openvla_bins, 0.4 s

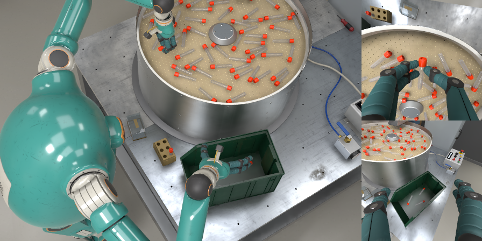R 142 106 1582, 39 -32 86, 90 30 -30, 126, tips 0 -75 146, 12 74 147, -12 74 147. L -59 -276 1866, -1 47 88, -58 -72 38, 8, tips 0 12 145, 12 -13 147, -12 -12 146. Base. Camera 2522, 4 -50 -87

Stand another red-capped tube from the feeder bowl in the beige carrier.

128 128 128 128 128 128 255 128 128 128 128 128 128 128 128 128 123 137 112 113 123 120 0 128 128 128 128 128 128 128 128 128 128 128 128
